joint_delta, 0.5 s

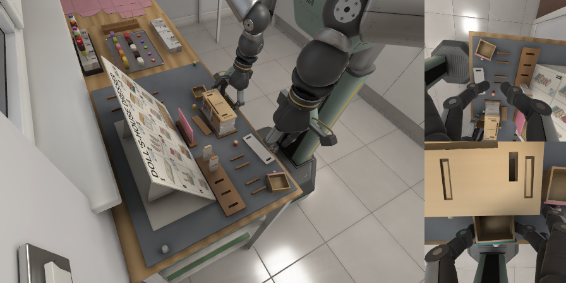R joints 102 10 -120 126 -65 -19 -71, 393 -40 844, 24 1 -97, 6 -100 1, 51, tips 0 -36 145, 23 78 145, 0 33 146, -23 78 145. L joints 130 52 -123 123 -77 19 -23, 445 277 1011, 0 0 -100, 100 2 0, 16, tips 0 17 145, 23 -103 129, 0 -16 147, -23 -103 129. Torso joints 717. Base. Camera 761 483 1471, -30 -50 -81, -89 46 5

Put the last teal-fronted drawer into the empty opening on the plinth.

R499503504485500517497485t500512498i500500500m500484496r500500500 L500500500500500500500499t500500500i500499500m500500500r500501500 B500500500
